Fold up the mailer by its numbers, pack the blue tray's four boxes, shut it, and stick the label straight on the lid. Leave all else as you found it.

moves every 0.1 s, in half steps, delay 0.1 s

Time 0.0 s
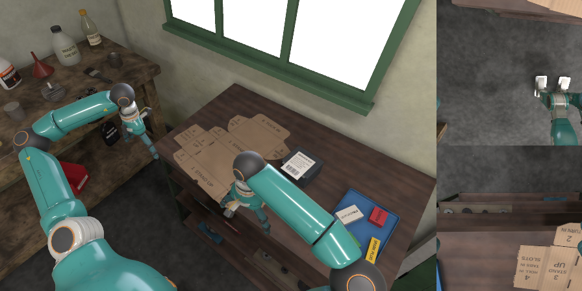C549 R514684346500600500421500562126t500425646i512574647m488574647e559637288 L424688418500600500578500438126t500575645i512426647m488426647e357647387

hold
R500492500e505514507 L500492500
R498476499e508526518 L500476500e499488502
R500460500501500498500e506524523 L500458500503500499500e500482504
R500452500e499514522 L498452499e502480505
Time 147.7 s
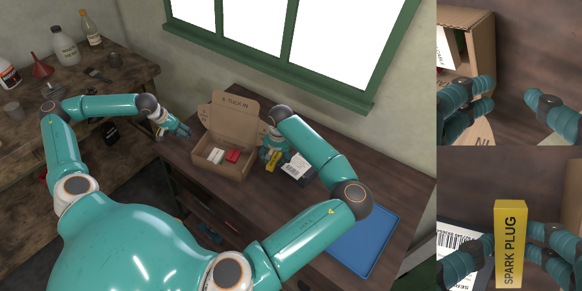C549 R541699408503600507410500544022t500480645i512520646m488518646e572643334 L456701441536591521414524544027t500523645i512478647m488478647e361648419

R405508576e430502589
R402510573
R401512572
R411512566
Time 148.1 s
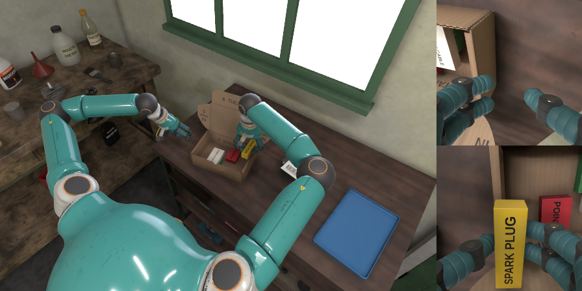C549 R520701425504600507410500543022t500480645i512520646m488518646e557645353 L456701441536591521414524544027t500523645i512478647m488478647e361648419

R446506541
hold
R501500498
hold
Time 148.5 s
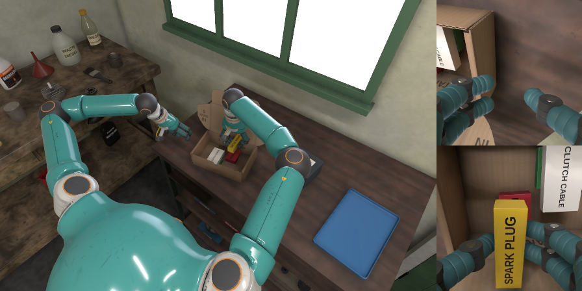C549 R510702432504600508410500543022t500480645i512520646m488518646e545647363 L456701441536591521414524544027t500523645i512478647m488478647e361648419

R500508500
R500544500
R500578500e502532505
R502576501e504532502
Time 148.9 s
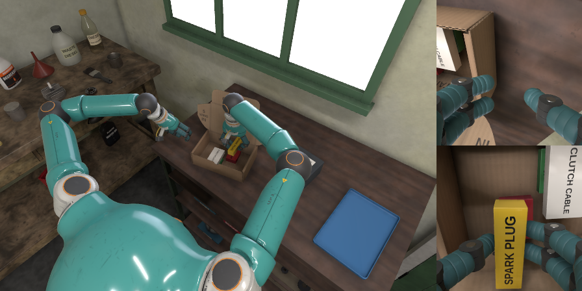C549 R510709432504600508410500543022t500480645i512520646m488518646e545649363 L456701441536591521414524544027t500523645i512478647m488478647e361648419

R500550500
R500524500
hold
hold
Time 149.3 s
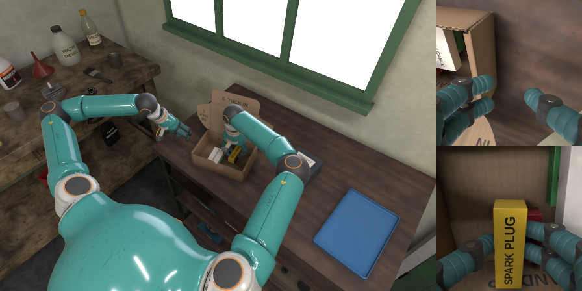C549 R510718432504600508410500543021t500480645i512520646m488518646e546655363 L456701441536591521414524544027t500523645i512478647m488478647e361649419

hold
Rt500504499i500496499m500497499
Rt500501500i500500501m500500501
Rt500499500i500502500m500502500
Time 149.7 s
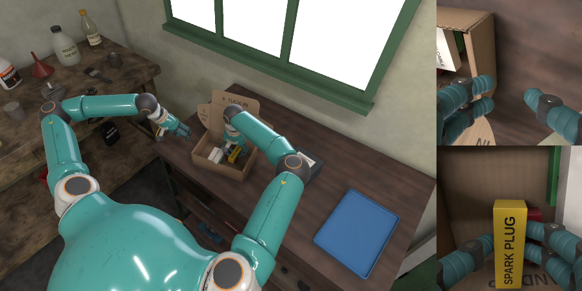C549 R510718432504600508410500543022t500480645i512520646m488518646e546655363 L456701441536591521414524544027t500523645i512478647m488478647e361649419

Rt500497500i500503500m500503500
Rt500496500i500504500m500504500
Rt500496500i500504500m500504500
Ri500504500
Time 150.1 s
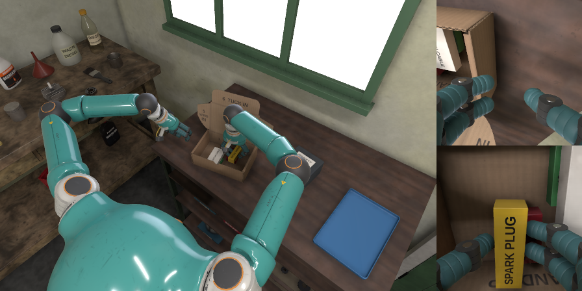C549 R510718432504600508410500543029t500476645i512523646m488522647e546655363 L456701441536591521414524544027t500523645i512478647m488478647e361649419

Ri500504500
hold
Ri500503500
R500486500
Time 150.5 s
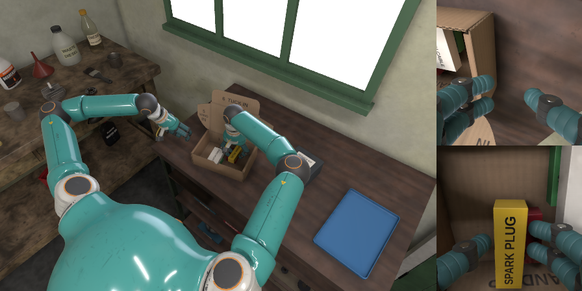C549 R510718432504600508410500543033t500475645i512526646m488524647e546655363 L456701441536591521414524544027t500523645i512478647m488478647e361649419

R500460500
R500434500i500499500m500501500
R500420500t500499500m500502500
R512422490494510511500t500498500m500502500 L503502499
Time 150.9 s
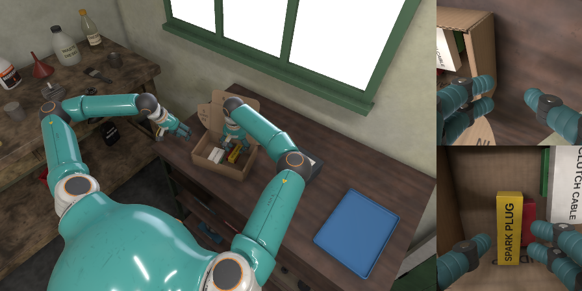C549 R510708432504600508410500543034t500475645i512527646m488524647e546651363 L456701441536591521414524544027t500523645i512478647m488478647e361649419

R534438475485528528500 L509504496
R549450463480542542500t500498500i500501500m500502500e548494465 L514504494
R553454460480546546500m500501500e554500459 L515504492501502498500
R552452462479546548500m500501500e551508459 L514504491
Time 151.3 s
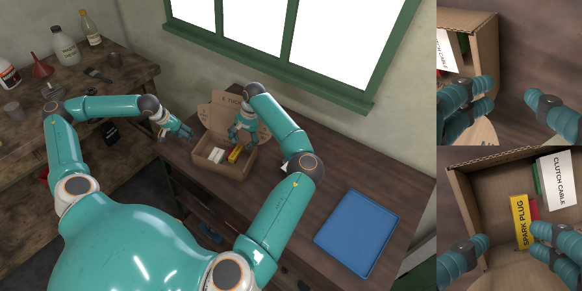C549 R517694426481598499424486564037t500472645i512527646m488527647e552647358 L459702441536591521414524545027t500523645i512478647m488478647e363649420

R549456463477544547500t500499500e546514461 L513506493
R548456474480544546500e539514464 L514506494501500498500
R547456489480544546500e527512471 L514504494
R545458501478544545500 L513504493
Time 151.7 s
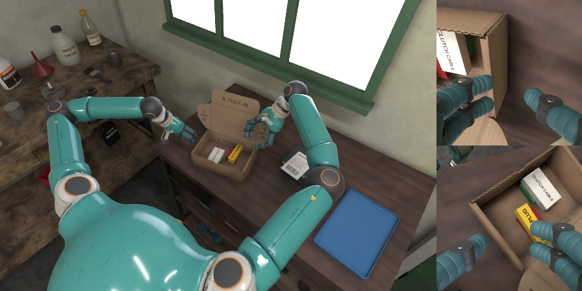C549 R527684419447585497458477588039t500471645i512527646m488527647e562649349 L462703439538590522414525545027t500523645i512478647m488478647e365650421

R543460514478544545500 L513506493499502497500
R542460520480544546500 L514504494
R540462519480544546500 L513504493
R534468525480544546500 L513504493501500498500
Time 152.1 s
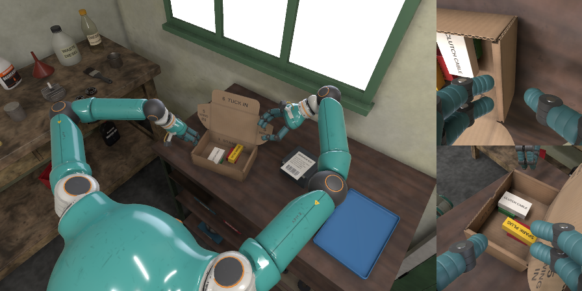C549 R536674423422561508498485599039t500471645i512527646m488527647e564652347 L465704438539590521415526546027t500523645i512478647m488478647e367651422

R525474538480544546500 L514506494
R513484552480546546500e500542504 L514506494
R505492564479546548500e496556507 L513504493501500498500
R503498554483534536500e492548507 L510502494
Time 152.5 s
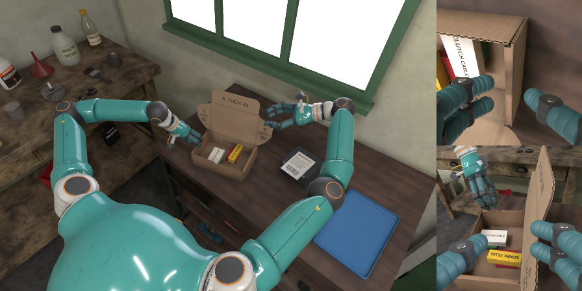C549 R540668433411534530534506594039t500471645i512527646m488527647e565658347 L468705436540589522415526546027t500523645i512478647m488478647e370652423

R502500526493516517500e496524503 L505502498
hold
hold
hold
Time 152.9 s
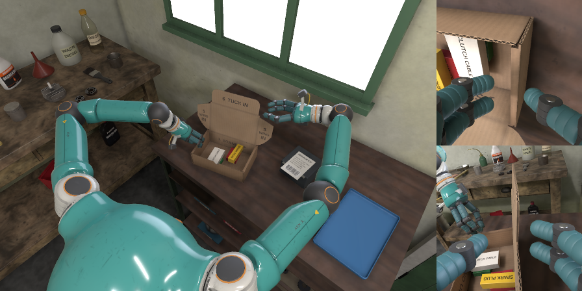C549 R541668438411525538543516589039t500471645i512527646m488527647e564665348 L469705436540589522416527546027t500523645i512478647m488478647e371653424

hold
R479504514t500503500i500497500m500497499 L501522503
R459506526t500504499m500496499 L503544504
R451506533498498499500t500503500m500497500 L504554505
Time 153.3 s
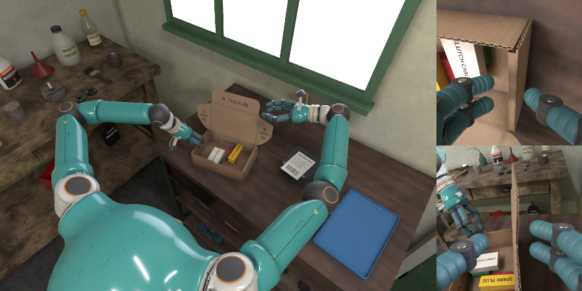C549 R538668440411525538543516589036t500473645i512526646m488526646e563665349 L469709436540589522415527546027t500523645i512478647m488478647e371654424

R454504530t500504500i500496500m500496500 L504550505t500496500i500505500m500505500
R473502517m500496501 L504530502500498500500
Rt500504500i500496500m500496500 Lt500495500i500505500m500506500
Rt500504500i500496500m500495500 Lt500496500i500506500m500506500
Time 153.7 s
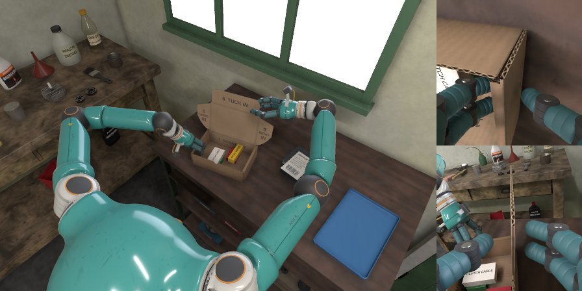C549 R530669445411526537542516589028t500477645i512522646m488522647e559665353 L470717437540589522415527545020t500519645i512482647m488482647e372659425

Rt500504501i500496501m500495500 Lt500496500i500505500m500506500
Rt500504500i500496500m500495500 Lt500496500i500506500m500506500
Rt500504500i500496500m500495500 Lt500496500i500506500m500506500
Rt500505500i500495500m500495500 Lt500496500i500506499m500501499
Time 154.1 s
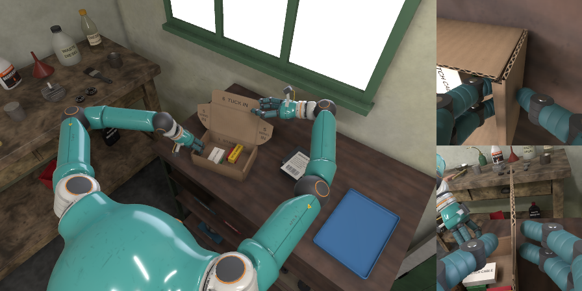C549 R530669445411526537542516589018t500482645i512518647m488516647e559665353 L470717437540589522415527546010t500515645i512488647m488488647e372659425

Rt500505500i500495500m500495500 Lt500501500i500506500
Rt500505500i500495500m500495500 Lt500495498i500504498m500506498
Rt500505500i500495500m500495500 Lt500485493i500511495m500514495
Rt500505500i500495500m500494500 Lt500476488i500517491m500520492
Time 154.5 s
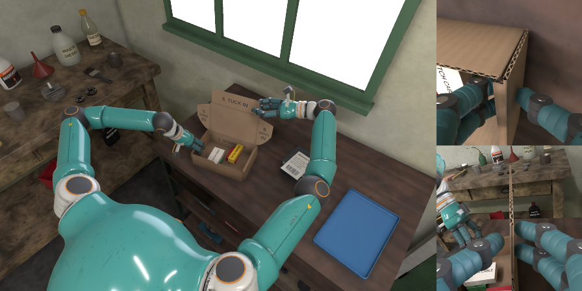C549 R530669445411526537542516589007t500488645i512512647m488511647e559665353 L470717437540589522415527546007t500514645i512491647m488489647e372659425

Rt500505500i500495500m500494500 Lt500476487i500518491m500520491
Rt500505500i500495500m500499500
Rt500502499i500499499m500497498 Lm500520490
Rt500511494i500492496m500489495
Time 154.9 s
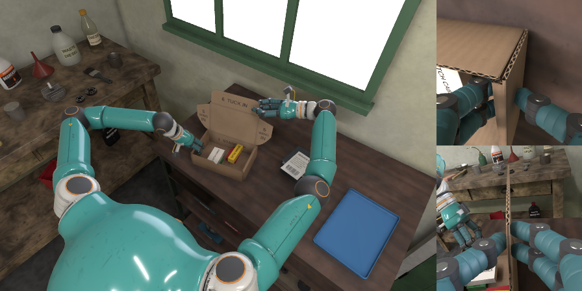C549 R530669445411526537542516589000t500491646i512508647m488508648e559665353 L470717437540589522415527546004t500512645i512492646m488490647e372659425

Rt500520488i500485492m500482491 Li500518491
Rt500524485i500481490m500479489
R501500498505500498500t500523486i500482491
R497502489526500489500
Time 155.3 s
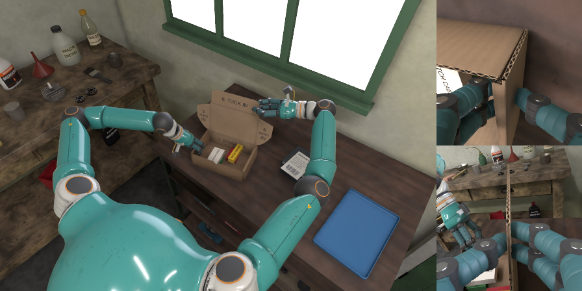C549 R530669445411526537542515589000t500493645i512507646m488507647e559665353 L470717437540589522415527546004t500512645i512492646m488490647e372659425

R491502479549500481500t500522487
R488502471561500476500m500481490e547544437
R488504471562498474500e537540440
R490506472562498474500i500480490m500483491e526544448
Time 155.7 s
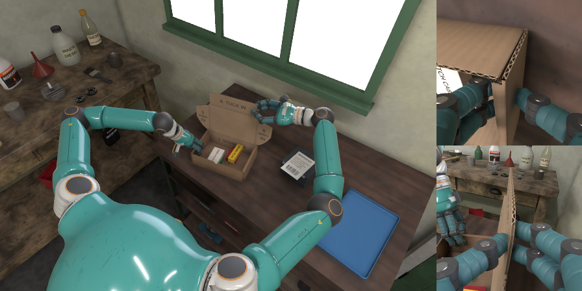C549 R528669440414523546541476588000t500493645i512509646m488505646e567672343 L470717437540589522415527546004t500512645i512492646m488490647e372659425

R489508474562498474500e518548453
R491512475563498475500i500478489m500484492e511548458
R492514477562496474500
R492518477562496472500i500475488m500485493 L499500502
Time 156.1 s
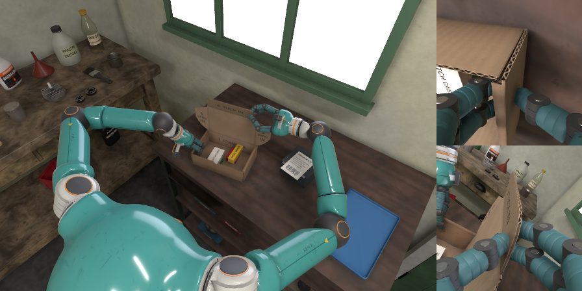C549 R525670435417515554531433567000t500493645i512511647m488504646e571682333 L470717436540589522415527546004t500512645i512492646m488490647e372659425

R492520477562494472500
R493520478562494474500
R494522481562494474500
R495522484563494470500e482546491
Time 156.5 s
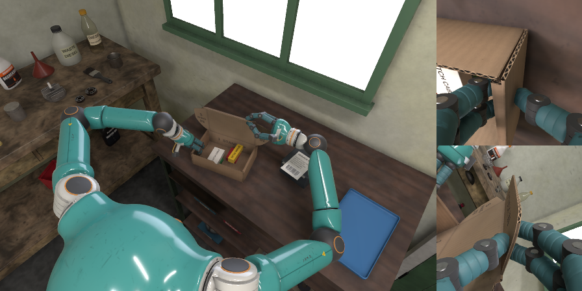C549 R523672430417505555513405529000t500493645i512511647m488504646e569693328 L470717437540589522415527546004t500512644i512492646m488490647e372659425

R497522489561494471500e480536499
R499524493559492470500e477532506
R501524494560490469500e476528512
R502524496560492469500i500475486e475522516
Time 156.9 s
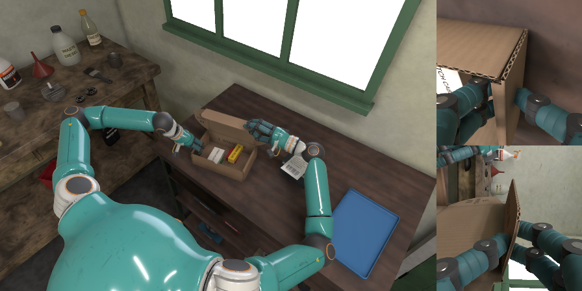C549 R521676427414498552492402483000t500493645i512511648m488504646e565702327 L470717437540589522415527546004t500512644i512492646m488490647e372659425

R504524500558492468500e479514518
R505522503557492465500e482506522
R506522506557494465500e483502523
R506520506551494468500e487498520
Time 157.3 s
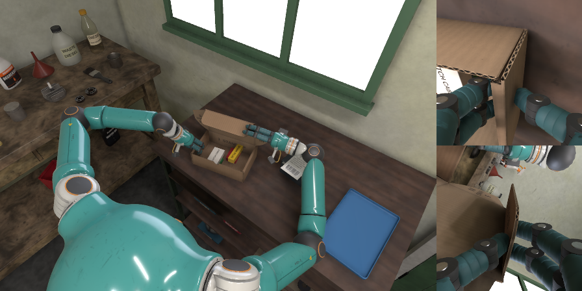C549 R521680427411498546472423442000t500493645i512510648m488504646e560706330 L470717436540589522415527546004t500512644i512492646m488490647e372659425

R506516506541494474500e491496518 Li500519490
R505510503522496484500
R506502501500498496500
R506496501477498508500i500475486m500486493
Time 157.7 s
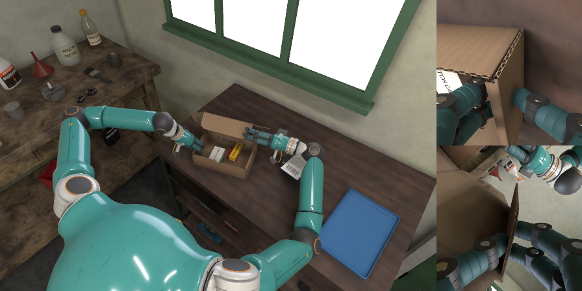C549 R522683428410499543465442426000t500493645i512510647m488504646e558706333 L470717436540589522415527546004t500511644i512490647m488490647e372659425

R506492501458498519500
R504492500447498524500 Lt500479489i500521489
R505490503441498525500
R505488503440498527500e518476500
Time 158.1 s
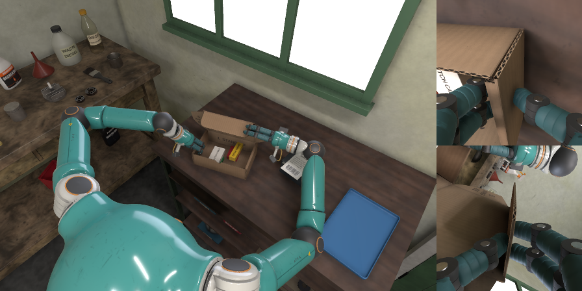C549 R522681428410500543476418449000t500493645i512509647m488505646e559704333 L470717436540589522415527546004t500511644i512490647m488490647e372659425

R506488501439498529500e519476499
R506490501438498531500e516478500
R506490501442498528500t500517491i500482490m500488494 Lt500484492i500516492m500515493
R504496500462498516500t500506497i500494497m500495498 Lt500494498i500506498m500505498
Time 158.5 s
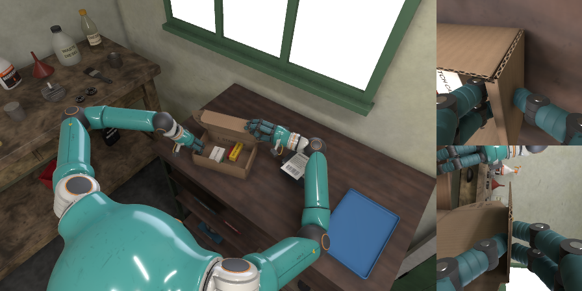C549 R522678429410499543496401490000t500493645i512508647m488506646e562700333 L470717436540589522415527546004t500511644i512490647m488490647e372659425

Rt500499500i500502500m500499500 Lt500501500i500499500m500499500
Rt500498500i500503500m500501500 Lt500502500i500498500m500498500
Rt500497500i500504500m500502499 Lt500503500i500498500m500498500
Rt500496500i500504500m500502499 Lt500504500i500497499m500497499
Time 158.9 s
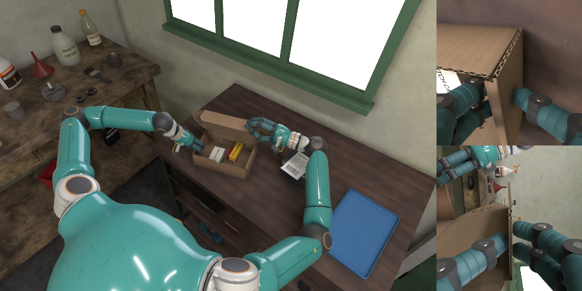C549 R522677429410500543500400501002t500491645i512511647m488509648e563698333 L470717437540589522415527545009t500513644i512487648m488487647e372659425

Rt500488500i500511499m500512498 Lt500508500i500491499m500491499
Ri500511499m500513499 Lt500507501i500490499m500490499
Ri500510499 Li500494500m500494500
Ri500506499m500504500 Li500498500m500499500
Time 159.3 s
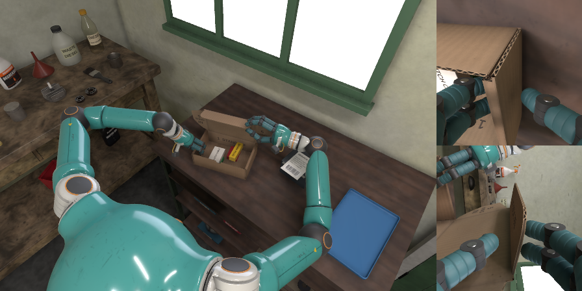C549 R523677429409500542500400502024t500480645i512522646m488520646e563698333 L470717437540589522415527545025t500520645i512479647m488479646e372659424

R503498499499500502500t500498500i500504499 L500496500i500501500
R521496491490504506500i500502500m500499501 L500478500t500501500
R542494481482506508500t500497500i500500501m500500501 L501458498
R552492478477506508500i500498500 L501450498
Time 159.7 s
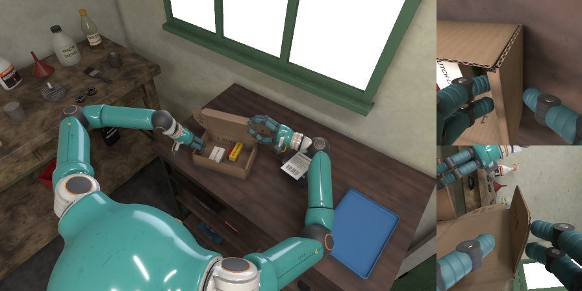C549 R526677428410500544503400507030t500478645i512527646m488523647e564698332 L470714437540589522415527546026t500522645i512479647m488479646e372658424

R550492479479506509500i500496501 L500454500e501470498
R529496488487504507500i500496500 L500470500e503482499
Le500494500
hold
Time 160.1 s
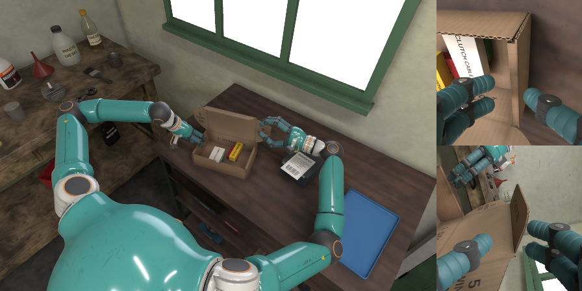C549 R534676424412501547509402519031t500476645i512524647m488523647e569696327 L470706436540589522415527546026t500522645i512479647m488479646e372653424

R500500500
hold
hold
hold
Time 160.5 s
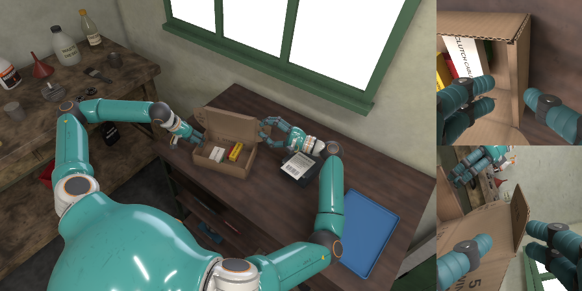C549 R534676424412501547509402519030t500476645i512523646m488523647e569696327 L470706436540589522415527546026t500522645i512479647m488479646e372653424

R500502500
hold
hold
hold
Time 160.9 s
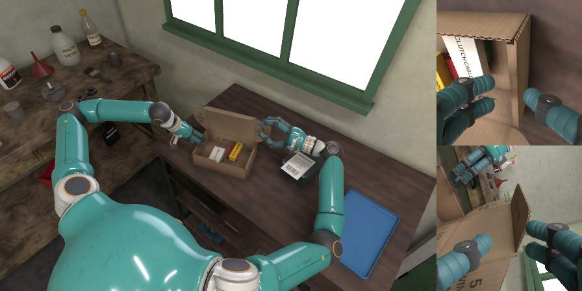C549 R534676424412501547509402519030t500476645i512523646m488523647e569696327 L470706437540589522415527546026t500522645i512479647m488479646e372653424

B496499502
B485495507
B475491511
B472490512
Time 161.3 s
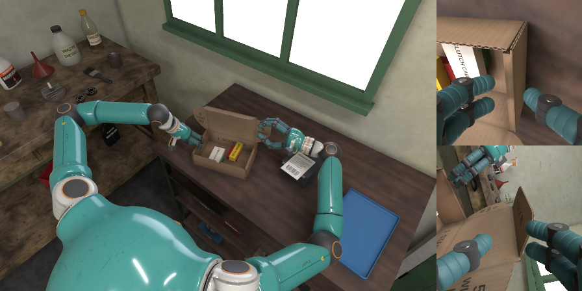C549 R532677422411501546509402519030t500476645i512523646m488523647e568696325 L467706434539589522414527544026t500522645i512479647m488479646e370653421

B481494509
hold
hold
hold
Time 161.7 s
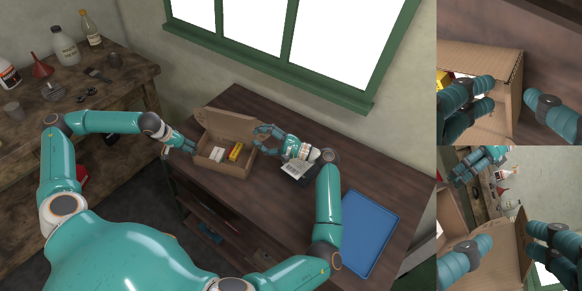C549 R528676416410501544508402519030t500476645i512523646m488523647e566696320 L463706426539589524414527543026t500522645i512479647m488479646e366653410

hold
hold
hold
L501502503
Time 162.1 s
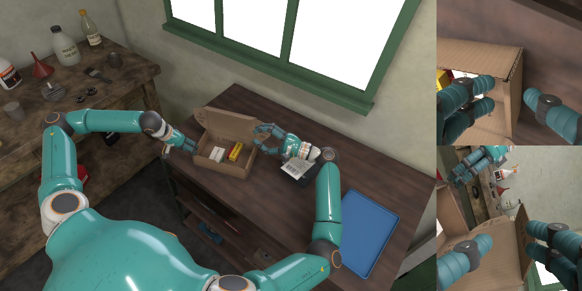C549 R528676416410501544508402519030t500476645i512523646m488523647e566696320 L463706426539589524414527543026t500522645i512479647m488479646e366653411

hold
hold
R514498503515490481500m500501499 L495484518505518498500
R528496506530480461500 L489468537510534498500t500501500i500499500m500499500
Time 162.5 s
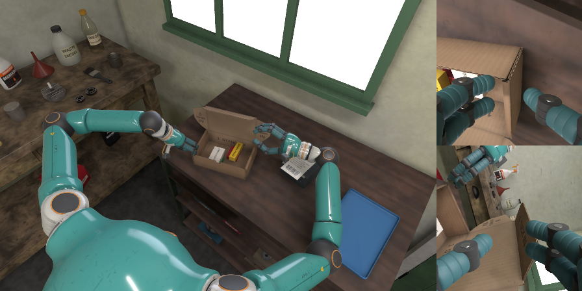C549 R529676416410502543506402518030t500476645i512523646m488523647e566696320 L464705427540589523415527545026t500522645i512479647m488479646e366653411

R530494507533476454500m500501500 L487462545513538498500
R530496507533474454500t500499500i500501500m500501500 L488464544513540498500t500502500
R533494506533474454500 L486464543513540498500t500501500i500499500m500499500
R530494507534476453500t500498500i500502500m500501500 L488464544513540498500t500501500i500499500m500499500
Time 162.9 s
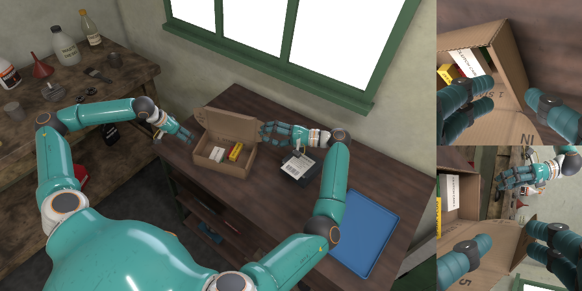C549 R536675417407523529472404489031t500475645i512523647m488524646e564683332 L461697436547586518432523570028t500524645i512478647m488478646e361651408

R528494506534476453500 L490464544513540498500i500499500m500499500
R530494507534476453500 L490464544513542498500t500501500i500498500m500498500
R527498510533476454500m500501500 L492466545513540498500t500501500
R520500513533476454500 L492466550514540499500t500502500m500498500
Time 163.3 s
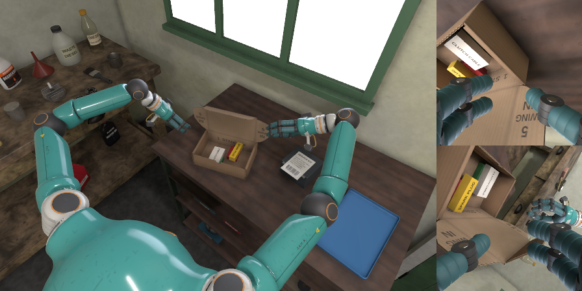C549 R543675419415548522447426459034t500474645i512525647m488524646e561667340 L459689446554584509457517589031t500524646i512476647m488477646e360651408

R513504523533476454500 L493464551514540499500i500499500
R505510532533476454500 L494466549513540498500i500499500
R499512536533476454500 L502472547513540498500t500501500e547496518
R497514535534476453500 L513478543514540499500
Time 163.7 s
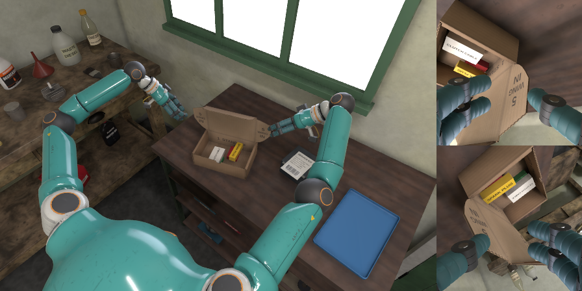C549 R546677424431569522438460432034t500473645i512525647m488525646e556657345 L457682457557582500487509599034t500526646i512475647m488475646e366652411

R498514533533476454500e506496492 L533492536514540499500
R499512531532478458500e509500491 L547504527512538499500
R500506521520486475500 L533508515507522499500
L511504506504506500500
